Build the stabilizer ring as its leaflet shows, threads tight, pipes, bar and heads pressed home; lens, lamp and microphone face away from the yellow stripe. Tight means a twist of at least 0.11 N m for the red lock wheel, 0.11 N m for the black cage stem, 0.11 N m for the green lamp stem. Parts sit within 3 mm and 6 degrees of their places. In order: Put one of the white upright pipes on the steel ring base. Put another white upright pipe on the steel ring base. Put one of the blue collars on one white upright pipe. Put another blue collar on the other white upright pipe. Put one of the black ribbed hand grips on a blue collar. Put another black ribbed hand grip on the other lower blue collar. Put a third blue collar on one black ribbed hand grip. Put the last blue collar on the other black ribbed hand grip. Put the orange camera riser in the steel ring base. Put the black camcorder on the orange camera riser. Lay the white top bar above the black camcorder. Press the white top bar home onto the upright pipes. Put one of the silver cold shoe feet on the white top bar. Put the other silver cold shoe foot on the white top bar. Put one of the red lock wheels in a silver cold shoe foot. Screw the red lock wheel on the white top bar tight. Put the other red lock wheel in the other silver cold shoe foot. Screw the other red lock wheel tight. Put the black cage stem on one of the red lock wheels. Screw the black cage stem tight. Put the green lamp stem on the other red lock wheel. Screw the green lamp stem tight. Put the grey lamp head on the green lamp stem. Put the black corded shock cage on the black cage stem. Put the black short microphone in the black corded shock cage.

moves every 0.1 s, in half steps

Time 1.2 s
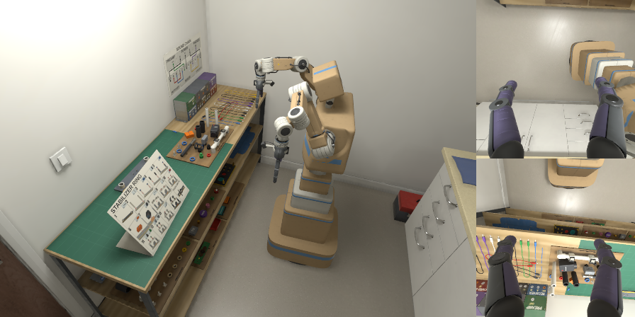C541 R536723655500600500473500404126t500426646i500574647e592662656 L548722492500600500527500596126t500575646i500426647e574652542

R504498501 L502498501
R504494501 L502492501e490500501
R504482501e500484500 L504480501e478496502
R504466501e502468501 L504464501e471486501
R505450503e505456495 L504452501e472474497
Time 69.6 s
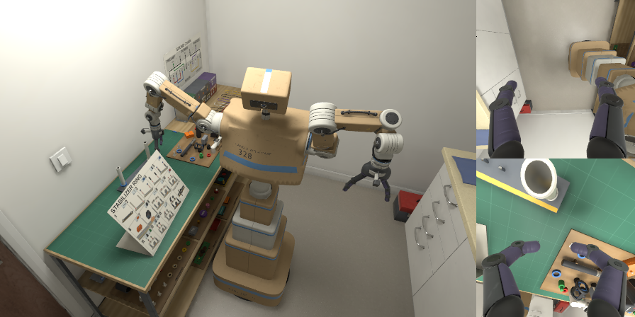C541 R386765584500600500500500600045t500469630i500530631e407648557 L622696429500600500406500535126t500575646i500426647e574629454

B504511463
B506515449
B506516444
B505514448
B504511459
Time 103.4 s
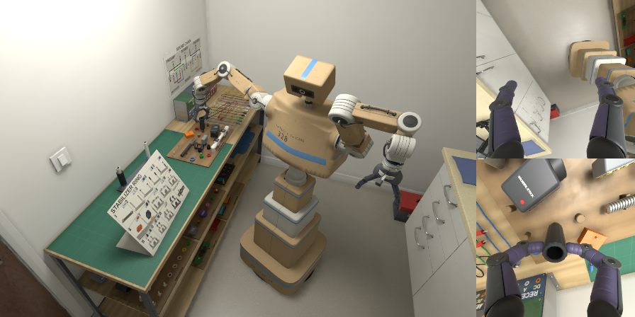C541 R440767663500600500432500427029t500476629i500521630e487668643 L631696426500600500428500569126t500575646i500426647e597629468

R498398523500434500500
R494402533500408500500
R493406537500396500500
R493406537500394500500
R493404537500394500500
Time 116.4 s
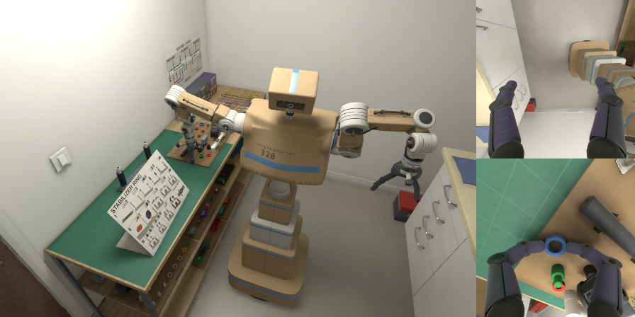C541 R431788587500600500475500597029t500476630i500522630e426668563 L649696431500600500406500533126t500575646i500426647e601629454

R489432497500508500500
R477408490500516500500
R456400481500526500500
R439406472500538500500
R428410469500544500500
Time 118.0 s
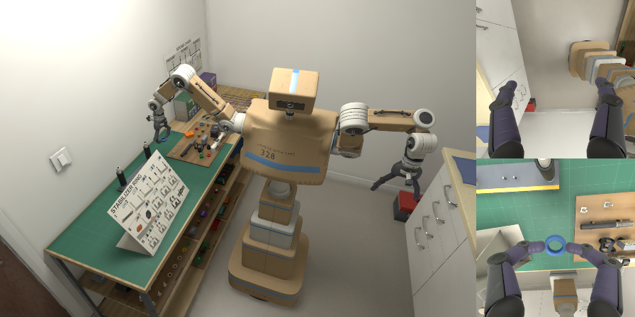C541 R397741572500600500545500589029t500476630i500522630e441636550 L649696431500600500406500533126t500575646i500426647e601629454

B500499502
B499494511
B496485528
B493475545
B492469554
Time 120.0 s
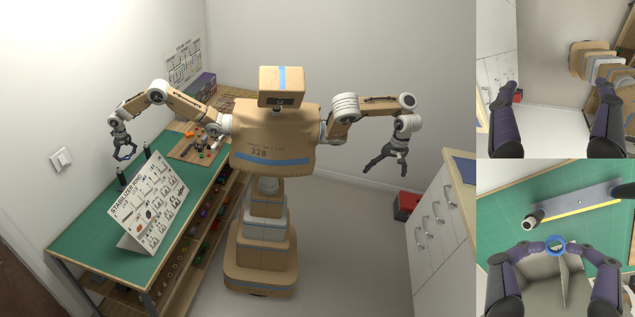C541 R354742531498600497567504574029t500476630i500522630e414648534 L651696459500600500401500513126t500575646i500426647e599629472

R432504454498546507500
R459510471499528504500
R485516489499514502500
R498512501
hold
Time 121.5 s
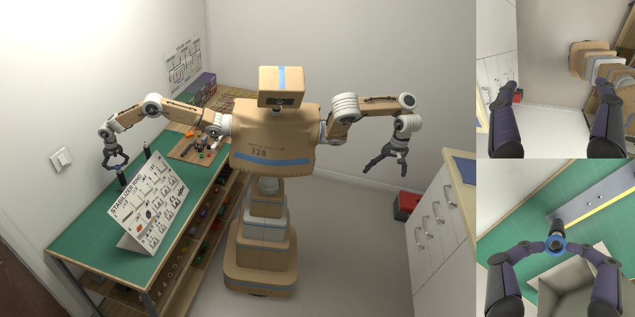C541 R344752524495600498583505556029t500477629i500523631e407661531 L651696459500600500401500513126t500575646i500426647e599629472

R502518501
R502522501
R502522501
R503518503
R502512501
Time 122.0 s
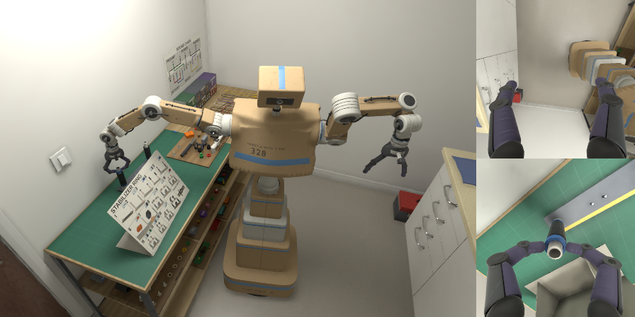C541 R344758524495600498583505556029t500476629i500522630e406665530 L651696459500600500401500513126t500575646i500426647e599629472

R502506501
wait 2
Ri500497499
Rt500501500i500499500
Rt500499500i500501500
Rt500497500i500503500
Rt500495500i500505500
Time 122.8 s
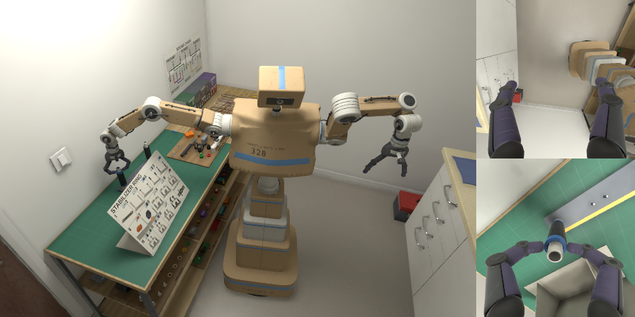C541 R344759524495600498583505556033t500474629i500524630e406665530 L651696459500600500401500513126t500575646i500426647e599629472

Rt500492501i500508500
Rt500495500i500506500
Rt500498500
R504492501i500501500
R505480503
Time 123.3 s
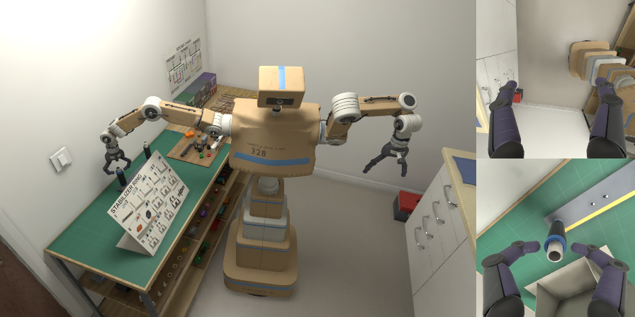C541 R344759524495600498583506556045t500469630i500531630e406665530 L651696459500600500401500513126t500575646i500426647e599629472

R505464505500498500500
R520442513500490500500
R538428525499482498500
R550438534501476498500
R553462538503472495500
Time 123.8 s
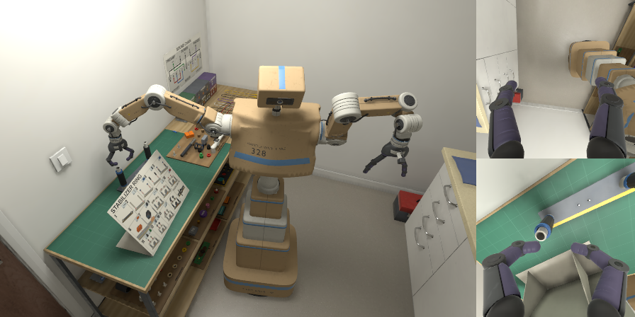C541 R352746529496600498574505567045t500469630i500531630e411652533 L651696459500600500401500513126t500575646i500426647e599629472

R545480530501478496500
R528490522501486498500 L501498502
R515494511
hold
hold
hold
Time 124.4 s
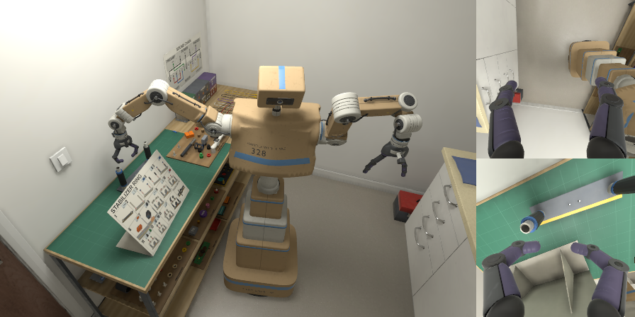C541 R357744533497600498568503573045t500469630i500531630e415647534 L651696459500600500401500513126t500575646i500426647e599629472

hold
B496500494
B489501482
B482503468
B475504455
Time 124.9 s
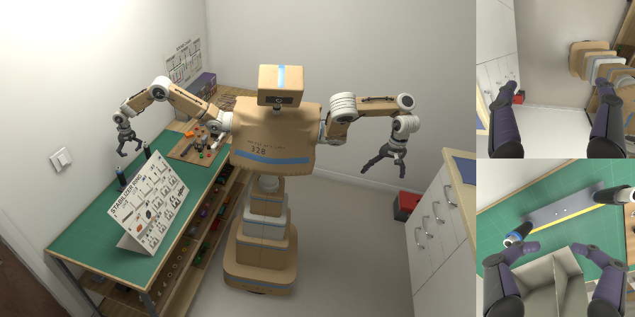C541 R358744545498600499572503570045t500469630i500531630e416647544 L648696458500600500402500518126t500575646i500426647e597629474

R503496505498498501500 B468505444
B462506435
B459507427
B456508421
B454509419
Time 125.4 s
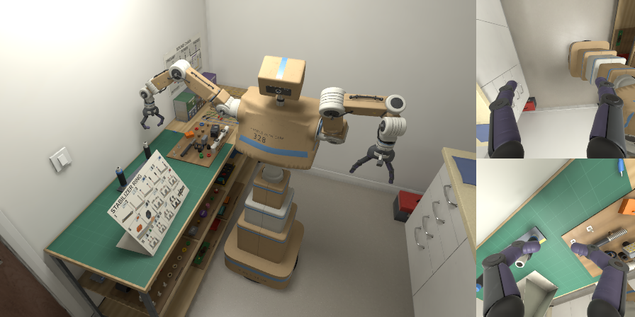C541 R377744615497600499587503549045t500469630i500531630e430647593 L634696454500600500410500543126t500575646i500426647e590629481

B455508421
B456508423
B459507428
B465506437
B471505448
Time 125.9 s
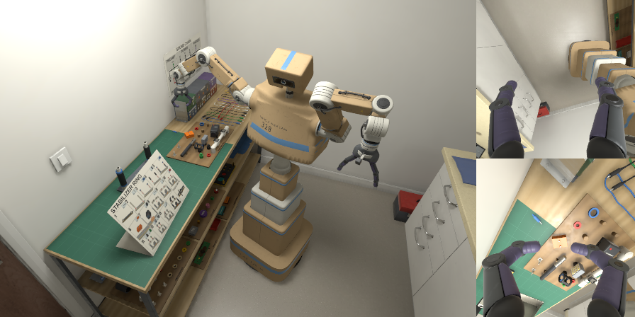C541 R412744674497600499597504526045t500469630i500531630e459647641 L620696454500600500423500564126t500575646i500426647e584629492

B477504460
B484502473
B492501487
hold
hold
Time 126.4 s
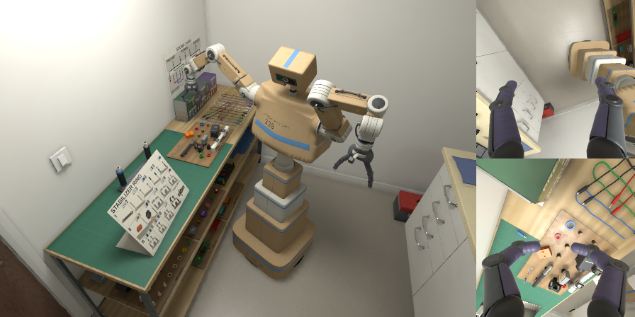C541 R423744688497600500598503519045t500469630i500531630e470647655 L617696454500600500428500569126t500575646i500426647e582629495

hold
hold
hold
R504496501
hold
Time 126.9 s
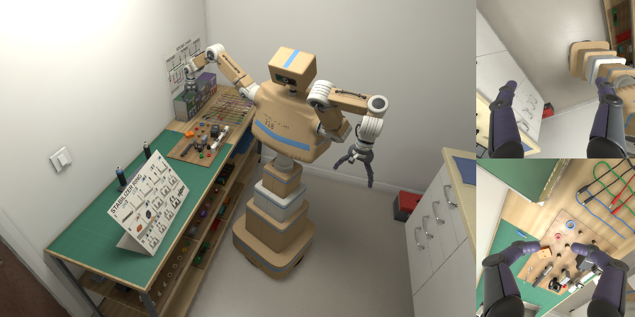C541 R423744688497600500598503519045t500469630i500531630e470647654 L617696454500600500428500569126t500575646i500426647e582629496

hold
hold
hold
R510514499500496500500
R518536497500494500500
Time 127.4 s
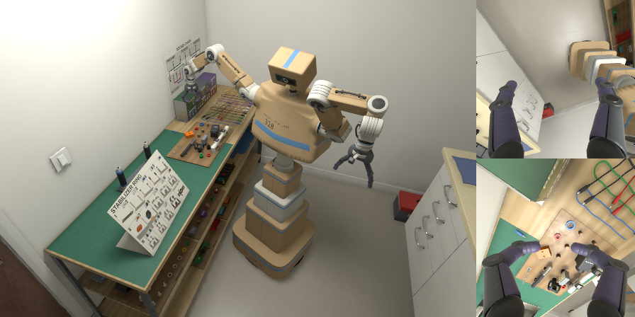C541 R424746687497600500598503521045t500469630i500531630e470647654 L617696454500600500428500569126t500575646i500426647e582629495

R530568496499488498500
R538594494501482498500
R544612493501480498500
R544610493499480498500
R544600493500482500500
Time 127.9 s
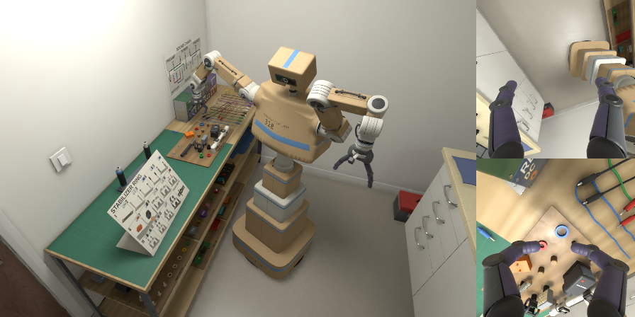C541 R432770686500600499594501534045t500469630i500531630e465658658 L617696454500600500428500569126t500575646i500426647e582629495

R536582495502486499500
R522556496502490499500
R510536499
R504516501
hold
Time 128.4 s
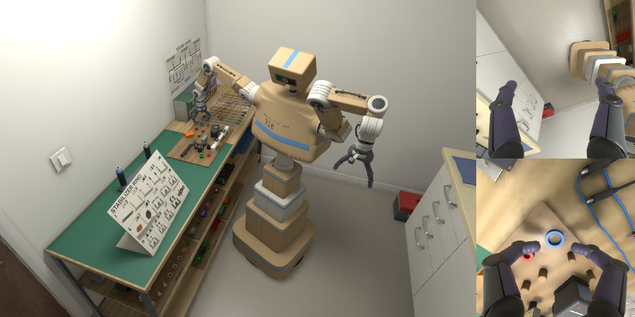C541 R437784685500600500591500541045t500469630i500531630e463668661 L617696454500600500428500569126t500575646i500426647e582629495

R502496499
hold
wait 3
R502510499
R502524501
R502528501
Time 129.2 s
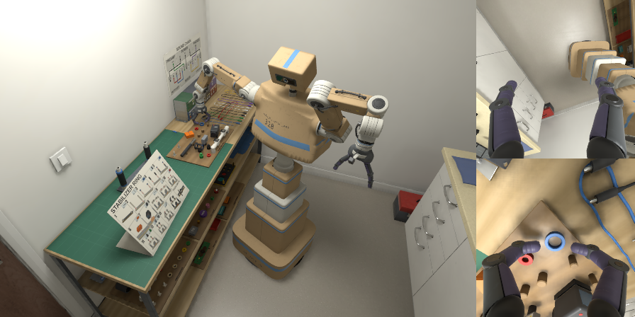C541 R437788685500600500591500541045t500469630i500531630e463670661 L617696454500600500428500569126t500575646i500426647e582629495

R502520501
hold
hold
hold
Rt500507500i500495500
hold
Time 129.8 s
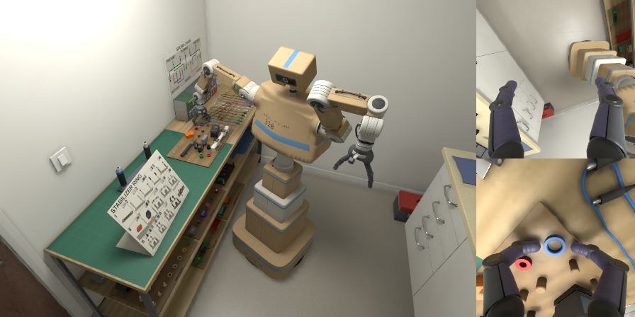C541 R437790685500600500591500541043t500470630i500530630e463672662 L617696454500600500428500569126t500575646i500426647e582629495

hold
Ri500495500
Rt500502500i500495500
hold
Rt500498500i500499500
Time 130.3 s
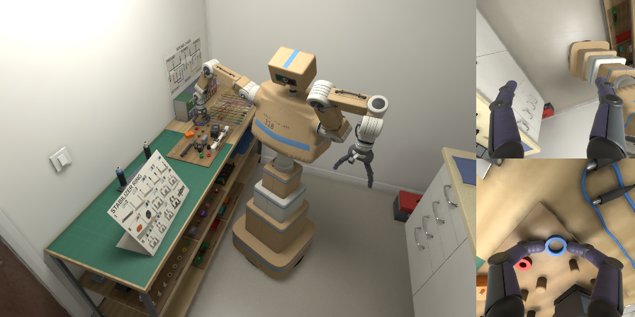C541 R437790685500600500591500541031t500476630i500524631e463672662 L617696454500600500428500569126t500575646i500426647e582629495

Rt500500499i500497498
R502498499t500501499i500496498
Rt500504499i500495498
hold
hold
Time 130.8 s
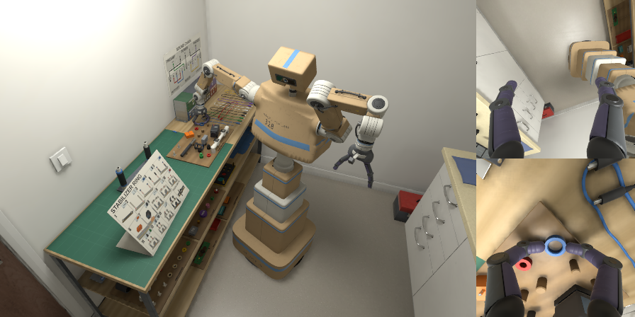C541 R437790685500600500591500541029t500476629i500522630e463672662 L617696454500600500428500569126t500575646i500426647e582629495

R502478499
R500456500500504500500
R488422493500522500500
R471400485500542500500
R450390476500570500500
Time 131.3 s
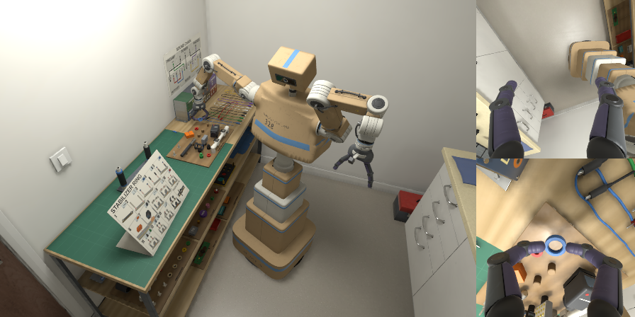C541 R433776684500600500596500527029t500476630i500522630e465662659 L617696454500600500428500569126t500575646i500426647e582629495

R438398469498590501500
R427404467498600501500
R427408467499602498500
R427408465499604498500
R427406465500604500500
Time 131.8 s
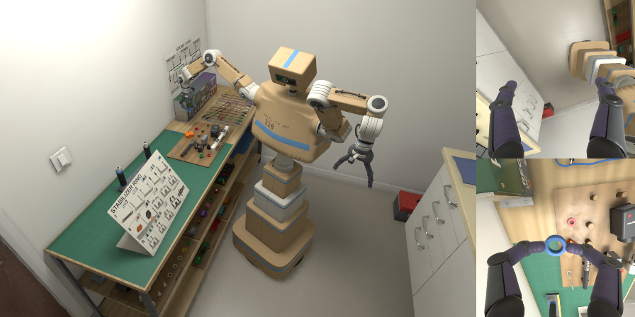C541 R415752676500600500583500444029t500476630i500522630e466653654 L617696454500600500428500569126t500575646i500426647e582629496

R436418469500592500500
R447430472500578500500
R464450480498556501500
R479468489498534501500
R491484496500516500500
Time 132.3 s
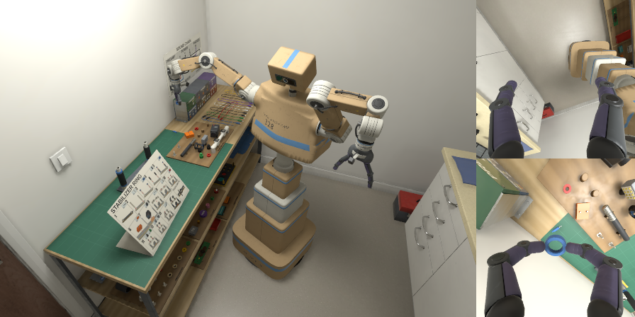C541 R402737669500600500536500407029t500476630i500522630e460655647 L617696454500600500428500569126t500575646i500426647e582629496

hold
R504496499500500500500
hold
B500500501
B502499508
B505499523
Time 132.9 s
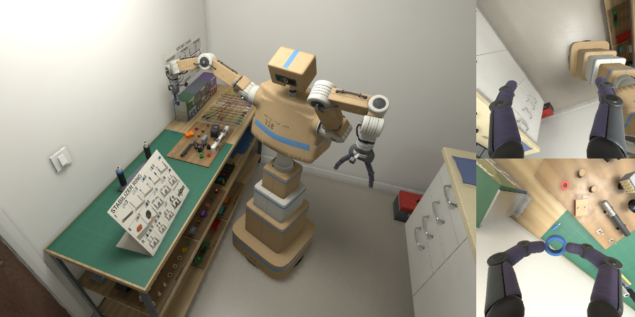C541 R401736668500600500535500406029t500476630i500522630e459655645 L618696454500600500427500569126t500575646i500426647e583629495

B509498539
B513497554
B516496564
B517496570
B518496573
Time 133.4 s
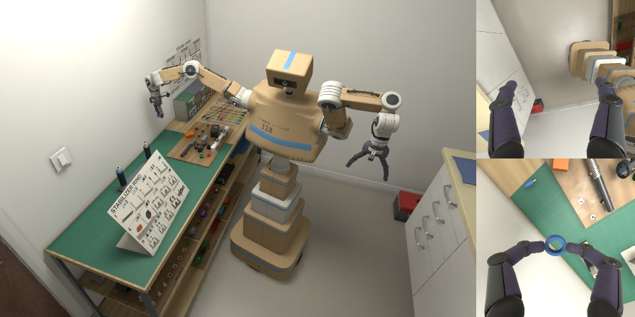C541 R378736623500600500555500416029t500476630i500522630e442655618 L636696462500600500414500551126t500575646i500426647e592629495

B517497572
B515497563
B513497553
B510498540
B505499522
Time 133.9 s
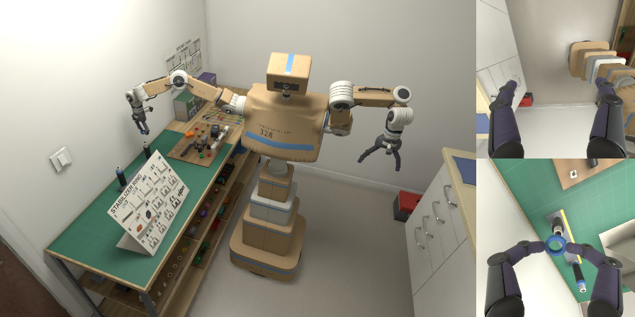C541 R367736581500600500569500428029t500476630i500522630e429655585 L650696472500600500406500534126t500575646i500426647e602629496

hold
hold
hold
hold
hold
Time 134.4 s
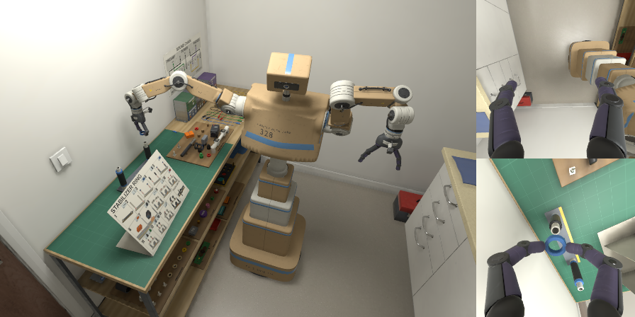C541 R366736580500600500570500428029t500476630i500522630e429655583 L651696472500600500406500533126t500575646i500426647e603629496

hold
hold
hold
R504504501501512502500
R504514501503528503500
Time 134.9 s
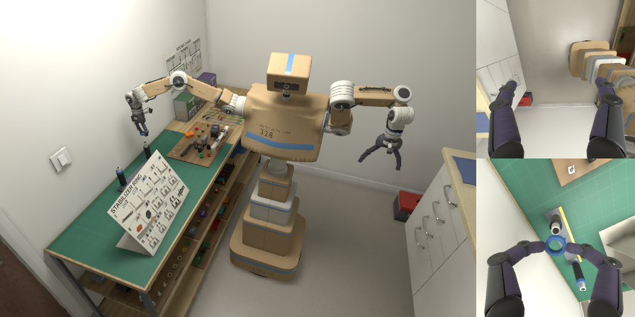C541 R367737580499600500566501425029t500476630i500522630e429655583 L651696472500600500406500533126t500575646i500426647e603629496

R504526501503544503500
R504534501505550505500
R502532501503536503500
R505524503502516501500
R503512503
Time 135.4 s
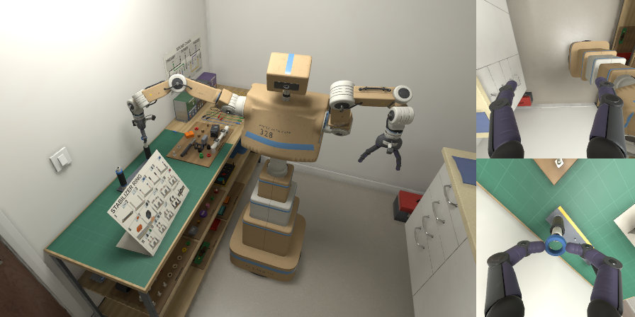C541 R367745581498600504541505409029t500476630i500522630e427659584 L651696472500600500406500533126t500575646i500426647e603629496

R504502501t500503498i500496500
R504496501498500501500
hold
hold
R502496501
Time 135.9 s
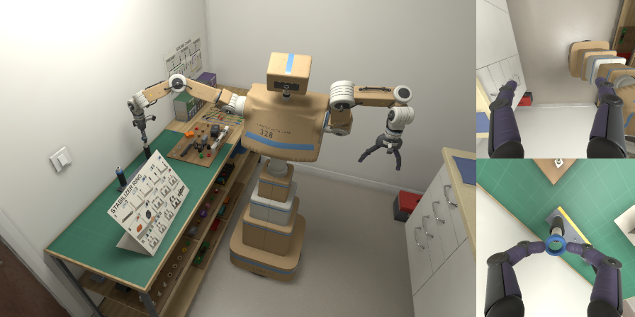C541 R367745581498600503541504409029t500477629i500523631e427660584 L651696472500600500406500533126t500575646i500426647e603629496

hold
Rt500503500i500494498
hold
R502504501493500498500
R501512502486500493500
R501520502488500495500
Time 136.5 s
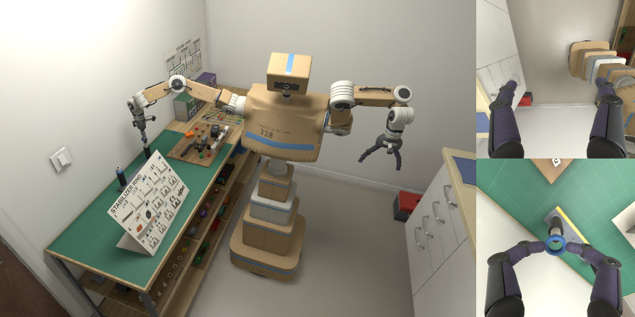C541 R366747580500600499541499409029t500477630i500522631e426662585 L651696472500600500406500533126t500575646i500426647e603629496

R502522501
R504520499498500501500
R504514501
R502514501
R502516501
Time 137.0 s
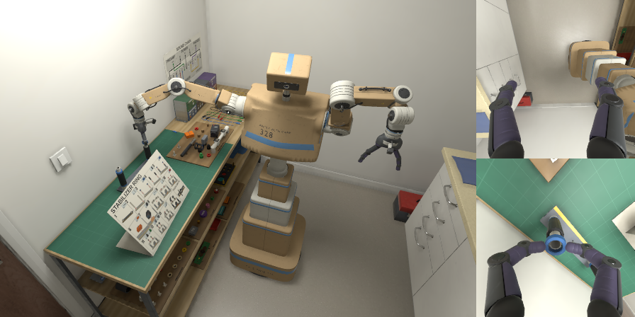C541 R366752580501600496541496409029t500477630i500522631e425666586 L651696472500600500406500533126t500575646i500426647e603629496

R504522501
R504524501
R502522501
R502514501
hold
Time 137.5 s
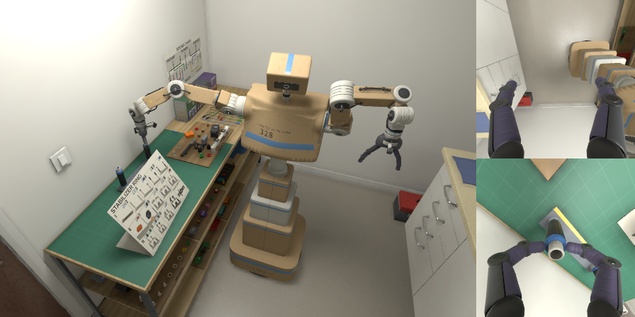C541 R366759580501600496541496409029t500477630i500522631e424669587 L651696472500600500406500533126t500575646i500426647e603629496

R504498501
hold
hold
R502498501t500502499i500496498
Rt500501500i500498500
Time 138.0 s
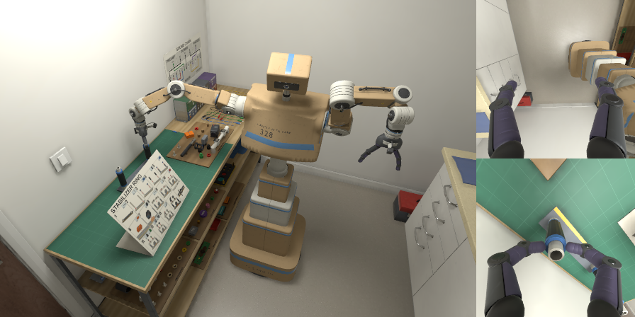C541 R366759580501600496541496409029t500477629i500523631e424669587 L651696472500600500406500533126t500575646i500426647e603629496

Rt500499500i500501500
Rt500497500i500503500
Rt500494501i500505500
Rt500492500i500508499
Rt500495500i500506499
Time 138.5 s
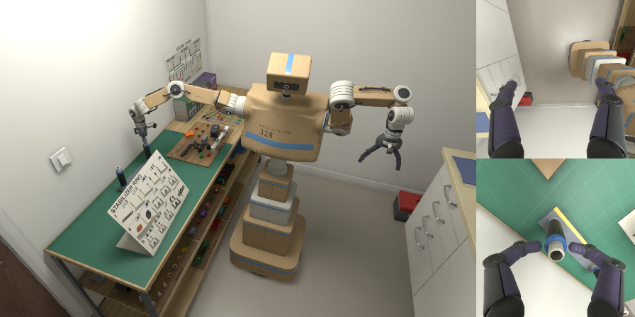C541 R366759580501600496541496409042t500470630i500529631e424669587 L651696472500600500406500533126t500575646i500426647e603629496

hold
R507494502i500501500
R513484511500494500500
R526476520500488500500t500497503i500504504
R547486539502476501500t500496504
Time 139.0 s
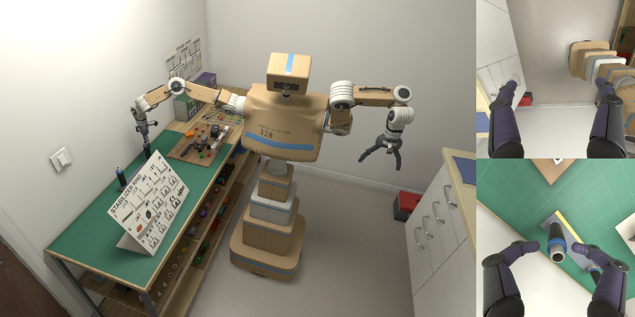C541 R369756583501600496547496412049t500467631i500533632e425666589 L651696472500600500406500533126t500575646i500426647e603629496

R563504552502468501500t500496504
R558512547502470499500
R539508529502480499500
R521502515
hold
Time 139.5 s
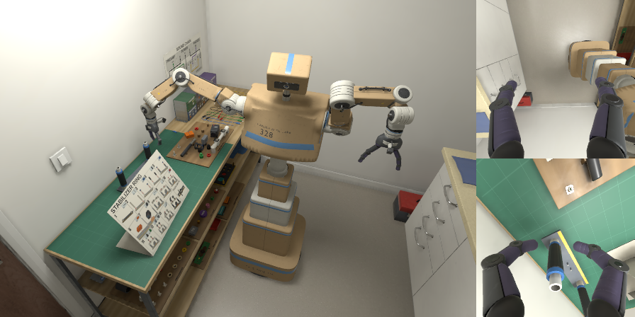C541 R379759591501600498562498422054t500464634i500535634e429660601 L651696472500600500406500533126t500575646i500426647e603629496

hold
hold
hold
B503501492
B507503477
B511504460
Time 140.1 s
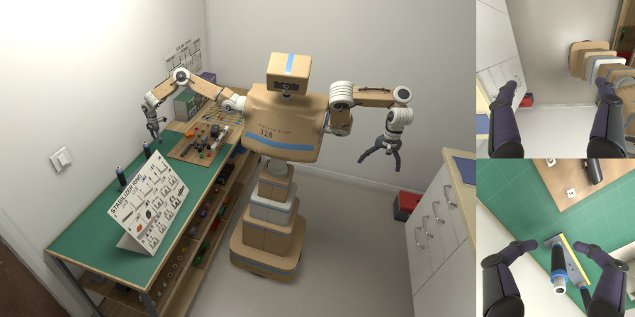C541 R380759595501600498560498420054t500464634i500535634e431660603 L648696469500600500407500536126t500575646i500426647e601629494

B515505446
B519506436
B521507430
B521507427
B520507431
